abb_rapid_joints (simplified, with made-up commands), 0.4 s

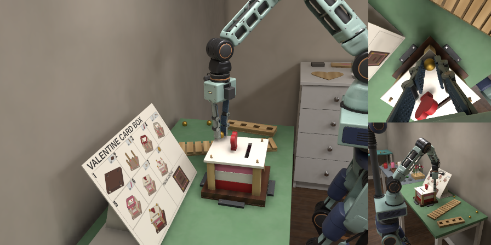R joints 4 37 41 103 -30 52 74, 465 227 983, 0 0 -100, -39 -92 -1, 22. Torso joints 407. Base. Camera 125 1183 1464, 41 -82 -40, -90 -42 -6
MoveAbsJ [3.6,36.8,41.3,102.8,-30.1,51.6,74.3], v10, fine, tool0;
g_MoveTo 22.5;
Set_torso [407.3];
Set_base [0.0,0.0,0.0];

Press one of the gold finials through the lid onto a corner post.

MoveAbsJ [2.8,38.2,40.2,102.9,-31.0,50.4,74.9], v20, fine, tool0;
g_MoveTo 0.0;
Set_base [-0.2,0.1,0.0];
